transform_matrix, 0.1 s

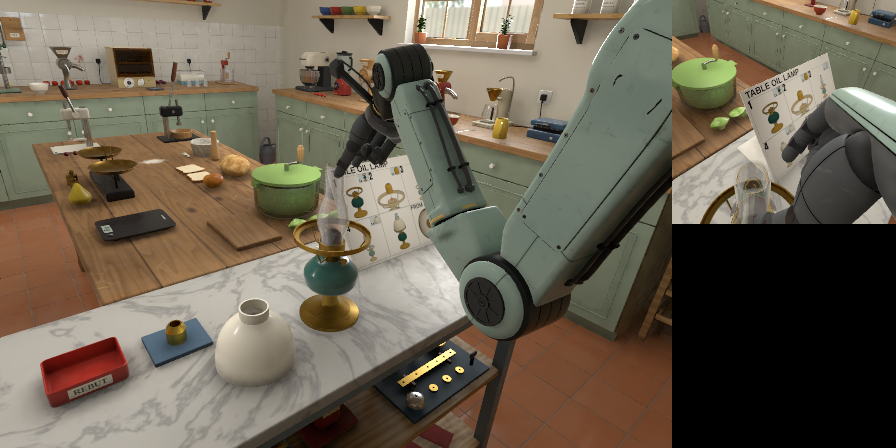R 625 -78 376, 43 24 -87, 49 -87 0, 40, tips 20 15 148, 19 95 150, 8 53 90, -13 48 80. Camera -26 415 614, 74 -53 -41, -56 -82 4
matrix: 0.763 0.487 0.425 0.625 0.426 -0.874 0.236 -0.078 0.486 0.001 -0.874 0.376; gripper: 0.040; thumb: 0.020 0.015 0.148; index: 0.019 0.095 0.150; middle: 0.008 0.053 0.090; ring: -0.013 0.048 0.080

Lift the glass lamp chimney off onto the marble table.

matrix: 0.763 0.486 0.427 0.638 0.425 -0.874 0.235 -0.069 0.487 0.002 -0.873 0.348; gripper: 0.035; thumb: 0.020 0.019 0.148; index: 0.020 0.093 0.150; middle: 0.008 0.052 0.089; ring: -0.013 0.049 0.079
